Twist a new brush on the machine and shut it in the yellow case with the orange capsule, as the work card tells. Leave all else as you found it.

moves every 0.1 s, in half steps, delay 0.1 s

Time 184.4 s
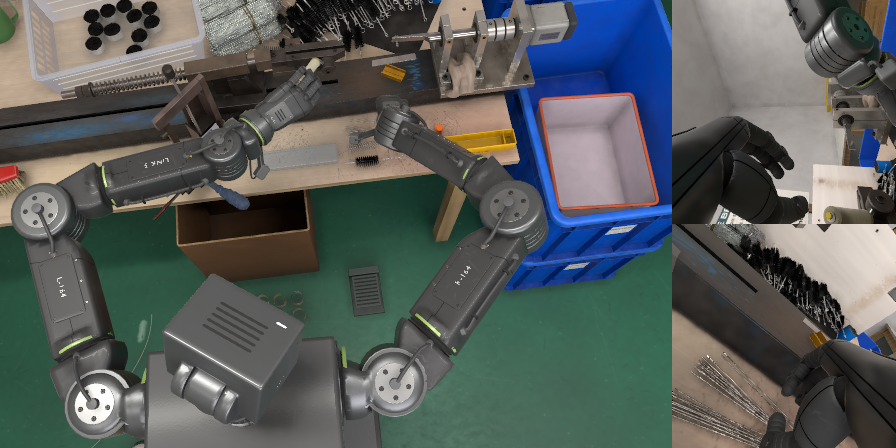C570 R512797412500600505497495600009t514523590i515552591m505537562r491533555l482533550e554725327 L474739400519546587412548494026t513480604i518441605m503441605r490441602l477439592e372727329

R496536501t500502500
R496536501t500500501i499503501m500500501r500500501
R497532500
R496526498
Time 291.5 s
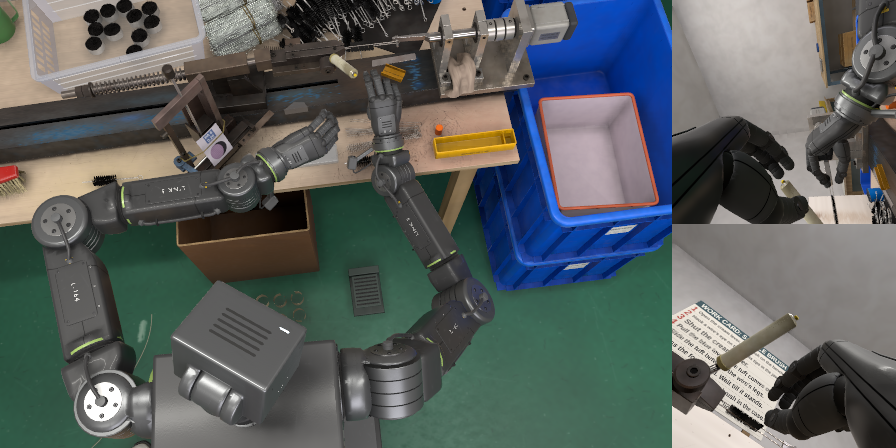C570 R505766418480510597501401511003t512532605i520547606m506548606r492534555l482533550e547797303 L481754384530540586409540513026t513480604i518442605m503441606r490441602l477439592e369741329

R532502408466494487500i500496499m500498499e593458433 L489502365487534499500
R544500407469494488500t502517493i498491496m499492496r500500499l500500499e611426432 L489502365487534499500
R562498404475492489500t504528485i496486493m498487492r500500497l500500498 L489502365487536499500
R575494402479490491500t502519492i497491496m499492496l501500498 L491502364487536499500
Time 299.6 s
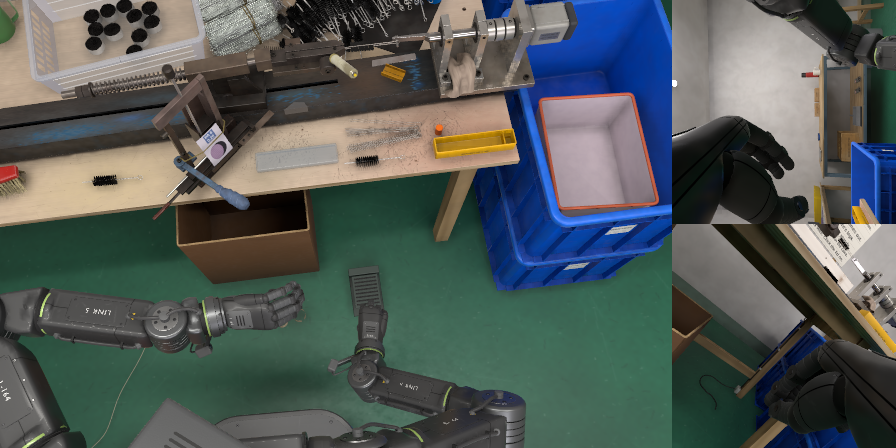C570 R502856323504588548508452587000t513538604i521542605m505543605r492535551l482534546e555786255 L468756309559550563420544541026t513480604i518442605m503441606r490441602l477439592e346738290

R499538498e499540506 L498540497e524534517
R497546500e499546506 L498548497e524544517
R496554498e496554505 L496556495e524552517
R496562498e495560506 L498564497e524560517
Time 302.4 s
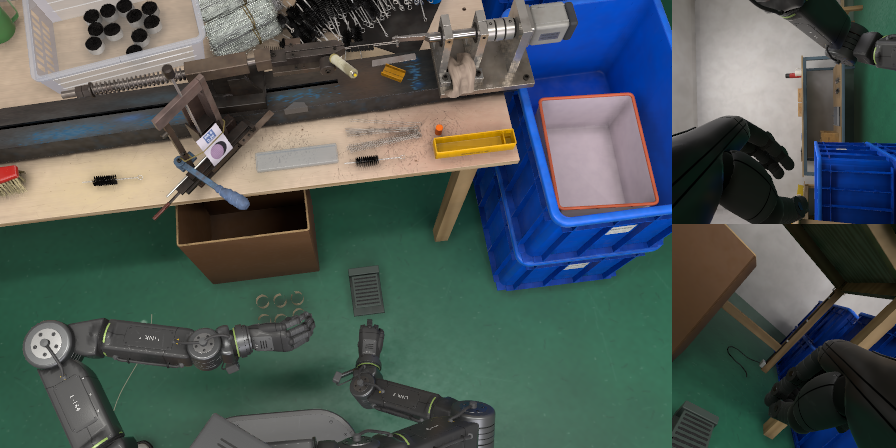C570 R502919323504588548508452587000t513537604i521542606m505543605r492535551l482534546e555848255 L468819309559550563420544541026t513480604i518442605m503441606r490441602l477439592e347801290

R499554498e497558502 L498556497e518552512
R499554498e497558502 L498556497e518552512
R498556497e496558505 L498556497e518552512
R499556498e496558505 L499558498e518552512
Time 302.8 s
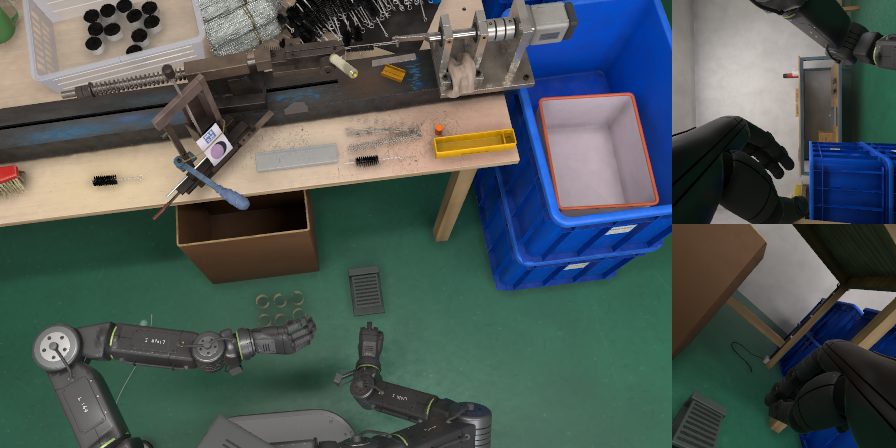C570 R502928323504588548508452587000t513537604i521542606m505543605r492535551l482534546e555857255 L468827309559550563420544541026t513480604i518442605m503441606r490441602l477439592e347810290

R499556498e498558504 L499556498e518552512
R499556498e497560502 L500558497e518554512
R499556498e497560502 L499558496e518554512
R499558498e497560502 L498558497e518556512
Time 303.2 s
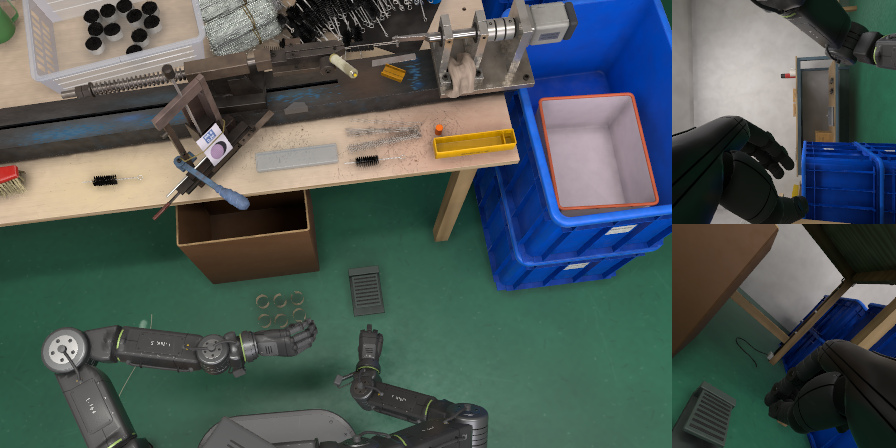C570 R502937323504588548508452587000t513537604i521542606m505543605r492535551l482534546e555866255 L468836309559550563420544541026t513480604i518442605m503441606r490441602l477439592e347819291

R499556498e495560504 L498558497e517554510
R499554498e497558502 L498556497e517554510
R499552498e498558504 L499554498e517550510
R499552498e498558504 L499552498e517550510
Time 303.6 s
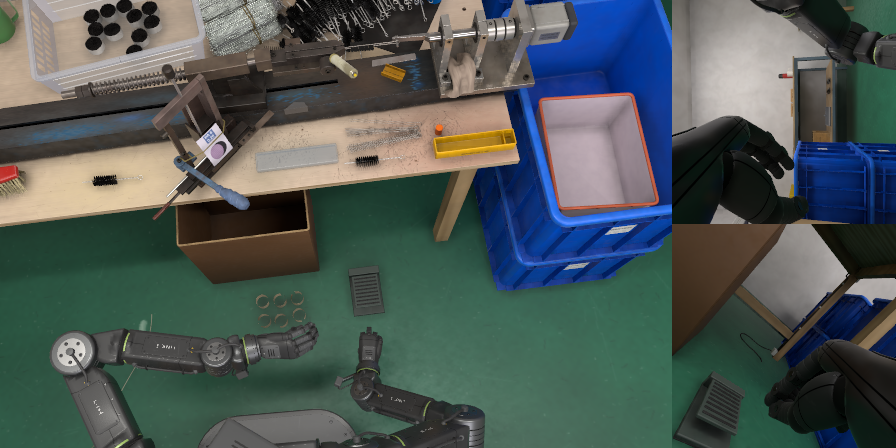C570 R502946323504588548508452587000t513537604i521542606m505543605r492535551l482534546e555875255 L468845309559550563420544541026t513480604i518442605m503441606r490441602l477439592e347827291

R500548500e501556504 L499550498e517546510
R500542500e500550503 L499542498e516540508
R500532500e500540503 L498534497e516530508
R497524500e497530502 L498526497
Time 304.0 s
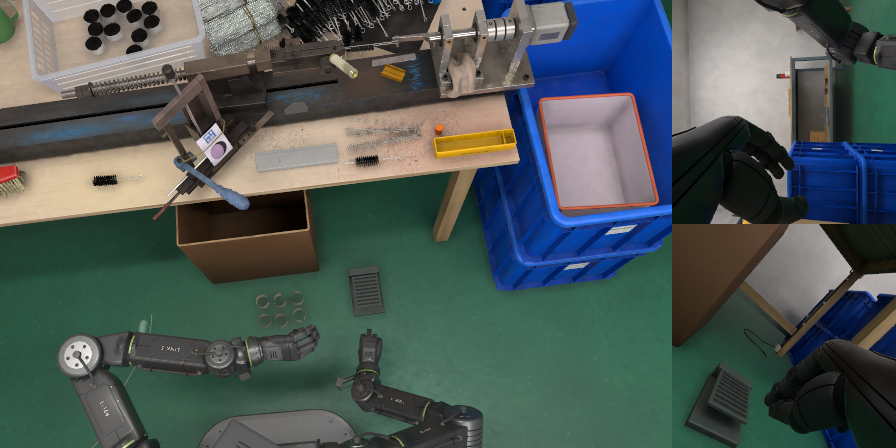C570 R502953323504588548508452587000t513537604i521542606m505543605r492535551l482534546e556882256 L468852309559550563420544541026t513480604i518442605m503441606r490441602l477439592e347834291

hold
L499510498
R499504498
hold
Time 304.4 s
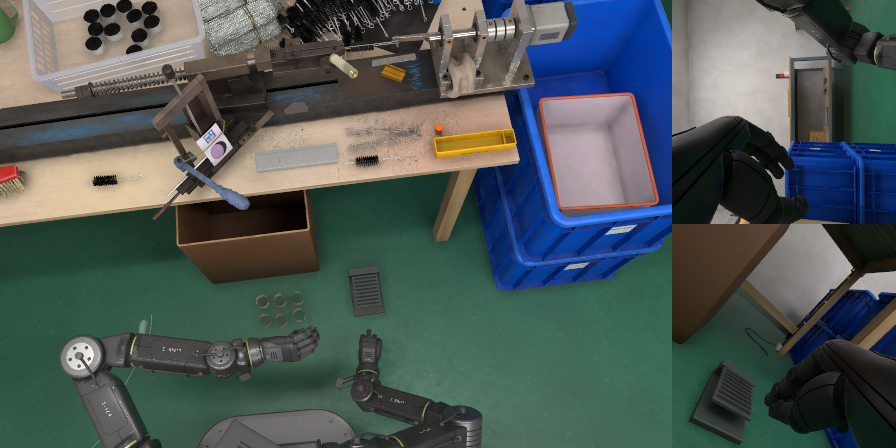C570 R502954323504588548508452587000t513537604i521542606m505543605r492535551l482534546e556884256 L468854309559550563420544541026t513480604i518442605m503441606r490441602l477439592e347836291

hold
hold
R499510516
R500520534
R503536562
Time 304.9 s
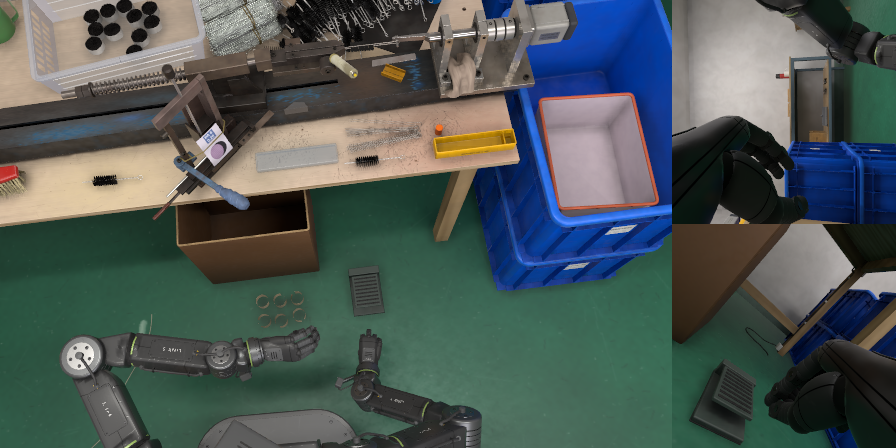C570 R502956325504588548508452587000t513537604i521542606m505543605r492535551l482534546e555885256 L468854309559550563420544541026t513480604i518442605m503441606r490441602l477439592e347836291

R505546583
R504554595
R505554603e443540551
R505556603e434540555
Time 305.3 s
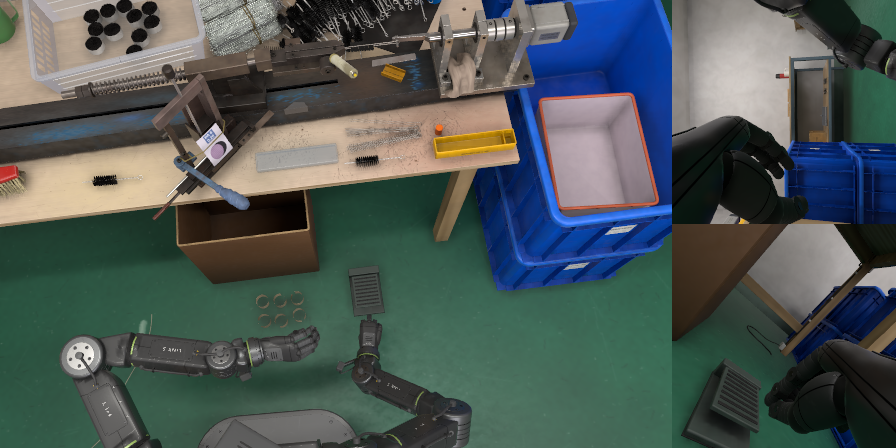C570 R503964339504588548508452587000t513537604i521542606m505543605r492535551l482534546e548890262 L468854309559550563420544541026t513480604i518442605m503441606r490441602l477439592e347836291

R504554601502500499500e426540555
R503552589e425538549
R503550572e424536542
R501546546
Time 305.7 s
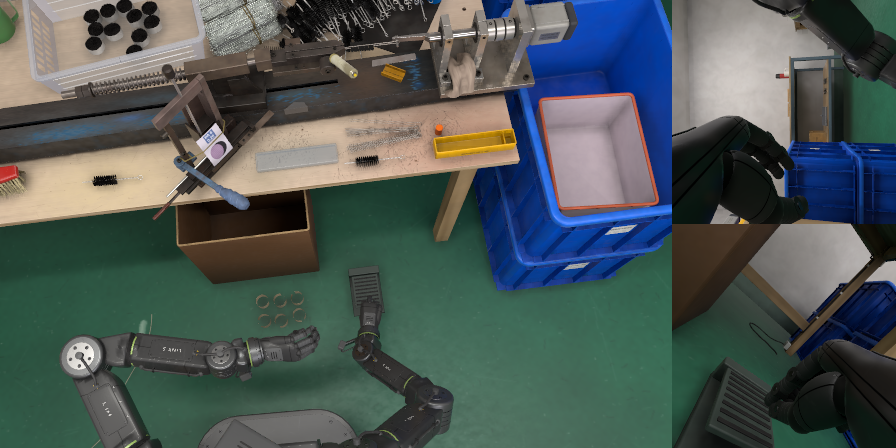C570 R503973354504587549507451587000t513537604i521542606m505543605r492535551l482534546e538895270 L468854309559550563420544541026t513480604i518442605m503441606r490441602l477439592e348836291

R501544522
R500542507
R500540500
R499540498
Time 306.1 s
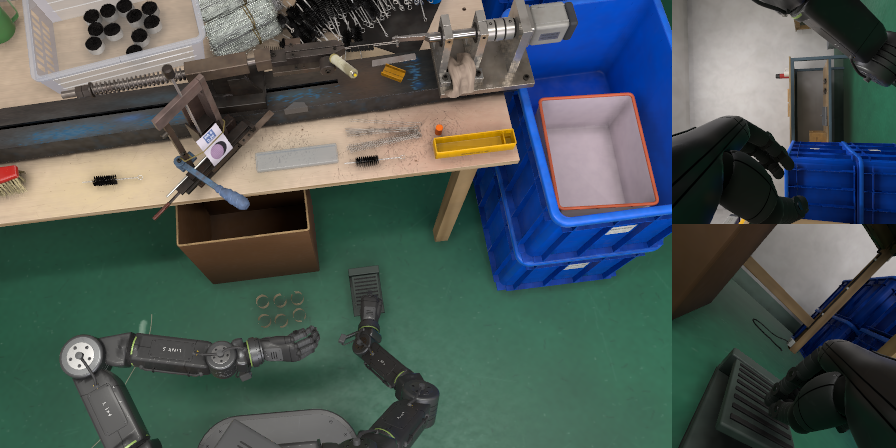C570 R504980357504587549507451587000t513537604i521542606m505543605r492535551l482534546e531899272 L468854309559550563420544541026t513480604i518442605m503441606r490441602l477439592e348836291

R499538496
R499532496
R498530494t502516492i497490496m500491495
Rt505528481i494482491m499483490
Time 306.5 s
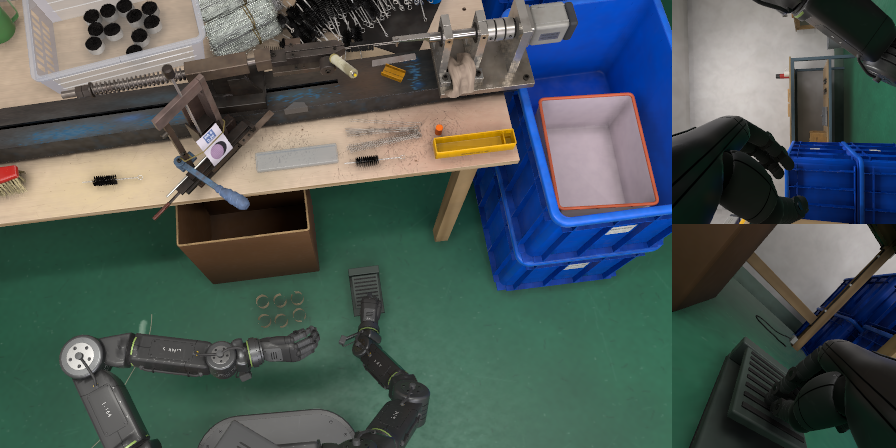C570 R504985357504587549507451587000t513541602i521543606m505544605r492535551l482534546e526902272 L468854308559550563420544541026t513480604i518442605m503441606r490441602l477439592e348836291

R498514497t506535473i492478487m498479486r500501498l500500499
Rm497481487l500500498
Rt506531475m498483488
Rt505522482m499493495r500501498l500501498
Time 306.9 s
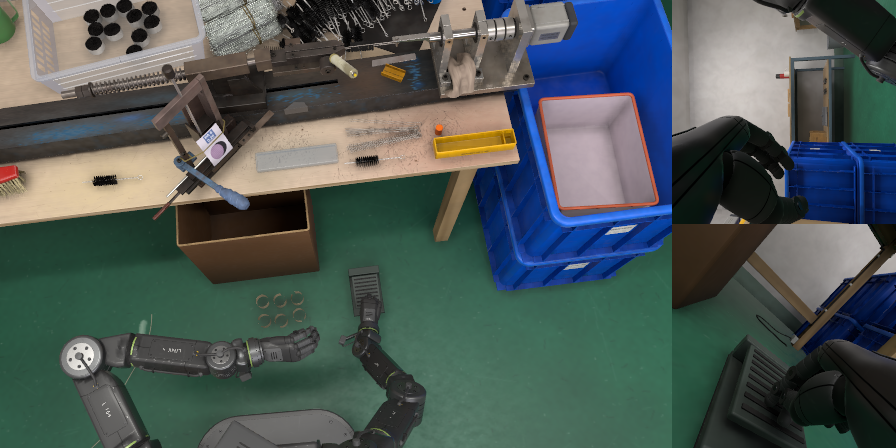C570 R503986358504587550508450586000t513556595i520541605m504530597r492536549l482534544e525902272 L468854308559550563420544541026t513480604i518442605m503441606r490441602l477439592e348836291

Rt505518485i493479488
hold
hold
hold
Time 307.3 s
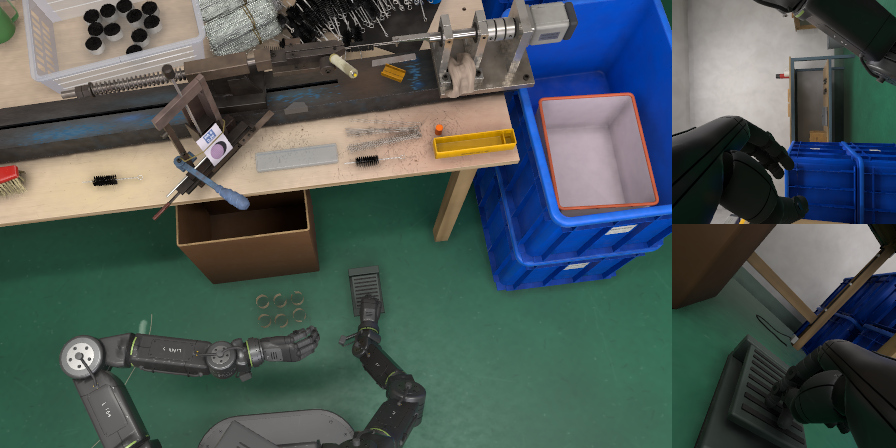C570 R503986358504587550508450586000t513555596i520541605m504531597r492536547l482535543e525902272 L468854309559550563420544541026t513480604i518442605m503441606r490441602l477439592e348836291

Rt503513491i495482490m499498499r499501498l500501499
Rt501507496i497486492m499501501l500501498
Rt500500501i499490494m499505502
Rt498491506i502496496m499509504r500501498
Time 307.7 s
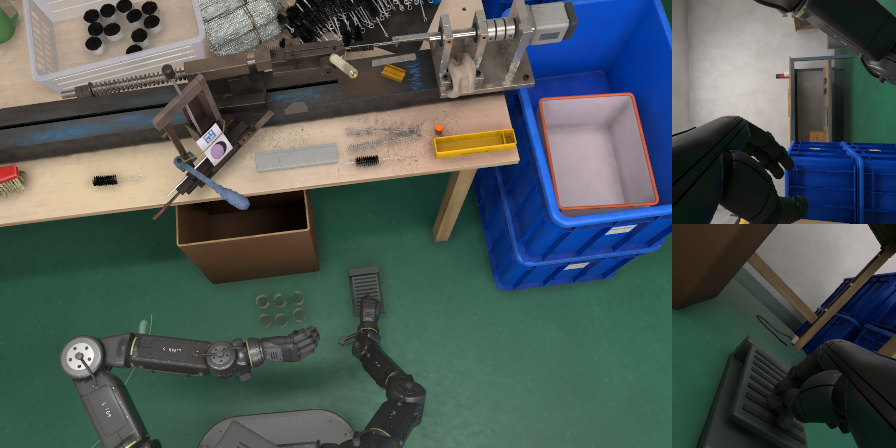C570 R504986358504587550508450586000t513555597i519541604m504531597r491537546l481536541e525902272 L468854308559550563420544541026t513480604i518442605m503441606r490441602l477439592e348836291

Rt497485508i503500498m499512506
Rr500499501l501499501
Rm500505502r500499503l501499503
Rt498493502r500498504l501499504
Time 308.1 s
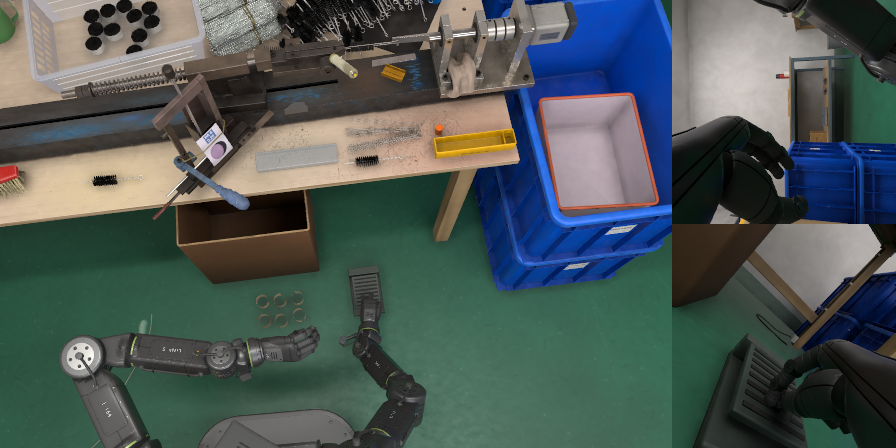C570 R504986357504587549508451587000t513547602i522541602m503539601r491536547l482535542e525902272 L468854308559550563420544541026t513480604i518442605m503441606r490441602l477439592e348836291

Rt500508495i497494498m500497498r500499504l501499503
R498500497t503522483i495487495m499489494r500499502
R498488497t505528475i493483492m499485490r500500499l500500499
R502470496t505521481i494483492m499489493
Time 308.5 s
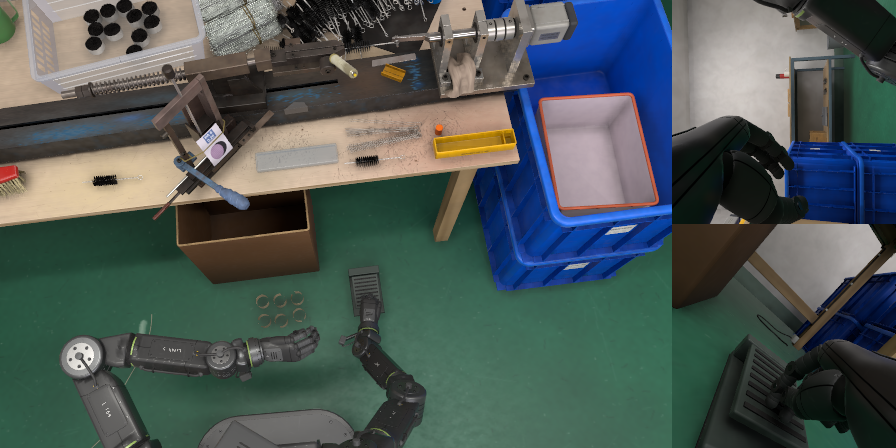C570 R503985357504587549508451587000t512556596i518539602m504533598r492535550l482534545e526902272 L468854309559550563420544541026t513480604i518442605m503441606r490441602l477439592e348836291

R503448498t505517485i497482491r500501498
R501432484m499493496l500501499
R497424458t505517485i495483490r500501499e565466481
R495422427t504516487i496485490m499495497r500501498l500501499
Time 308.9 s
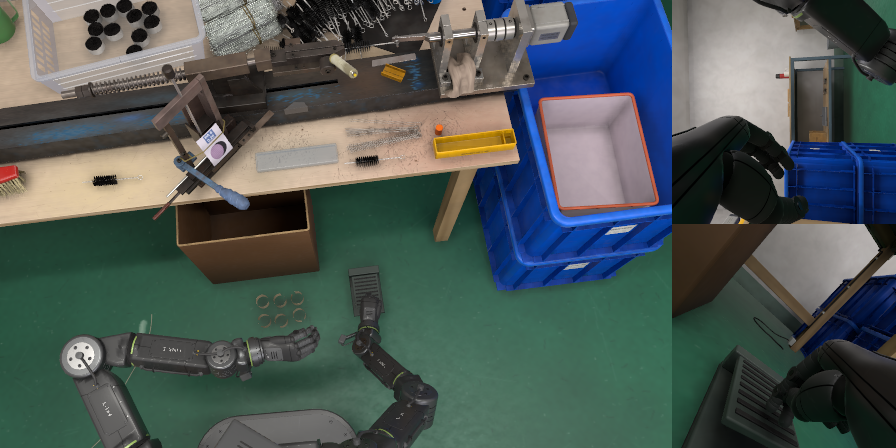C570 R503976356504587549508451587000t513556596i518537603m504532597r492536548l482535543e535898270 L468854309559550563420544541026t513480604i518442605m503441606r490441602l477439592e348836291

R492426400t502510494i498488493m499498499l500501498
R489430385t501504499i499493495m500501500r500501498
R489432378t499497504i502497497m498506502r500501498
R489438382t499488506i505500498m498509504l500501499e553466454
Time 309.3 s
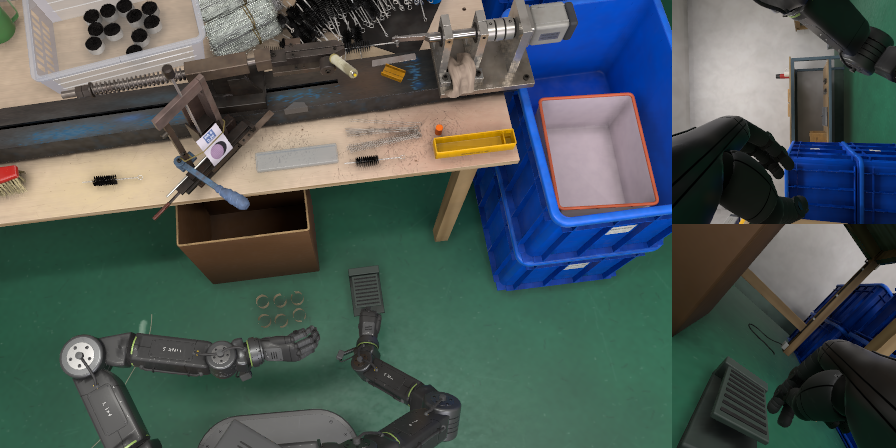C570 R502965339505587549508451587000t511556597i517537602m504533598r492537546l481536541e547891262 L468854309559550563420544541026t513480604i518442605m503441606r490441602l477439592e347836291

R492448400t499483507i506502499m498510504l500499500
R494462426i503504501m499508504r500499502l501499502
Rt498490504i502503501m500504502r500498504l501498504
R498490480r500498504
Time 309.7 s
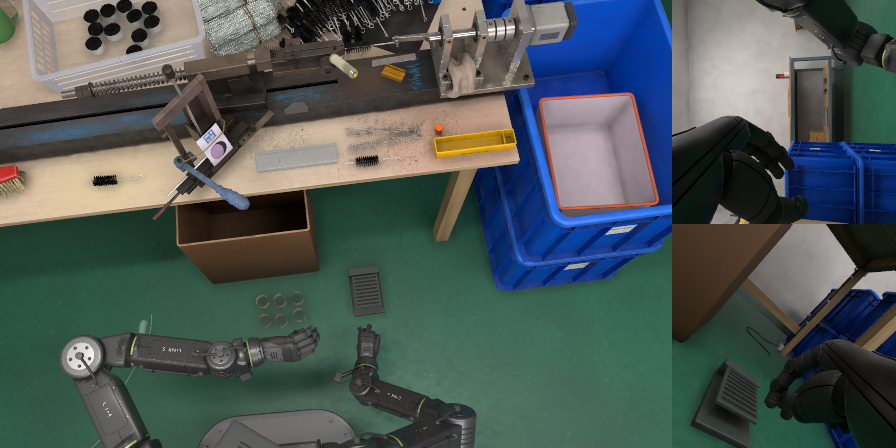C570 R501958326504587549507451587000t513547601i521540601m503540601r492536547l482535543e553887256 L468854309559550563420544541026t513480604i518442605m503441606r490441602l477439592e347836291

Rr500499503
Ri501500500l500499501
R499500498
Rr500500501l500500501
Rt498493502
Rm500502501
R500502500
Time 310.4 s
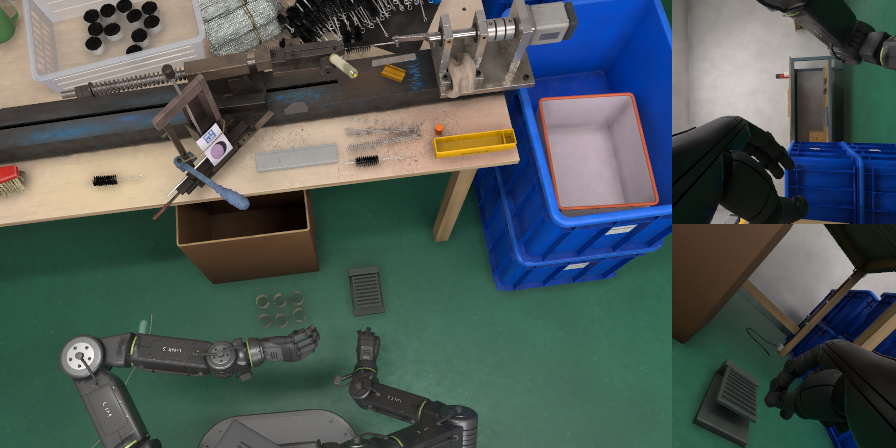C570 R501957325504587549507451587000t513547602i522540601m503540601r492535551l482534546e554887256 L468854309559550563420544541026t513480604i518442605m503441606r490441602l477439592e347836291

Rm501502501
hold
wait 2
R499498498 L498498497
R499492498t496493502e498494504 L498494497e514490509
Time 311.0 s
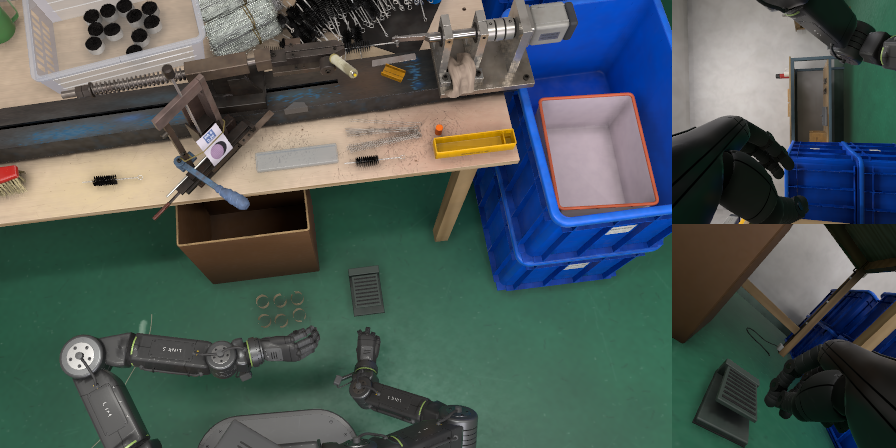C570 R501957325504587549507451587000t514547602i522540601m504540601r492535551l482534546e554887256 L468854309559550563420544541026t513480604i518442605m503441606r490441602l477439592e347836291

R499484498e497486502 L499484498e514482509
R500474500e495476504 L499476498e515474511
R500466500e495470504 L499468498e515466511
R500458500e497462502 L499460498e515456511
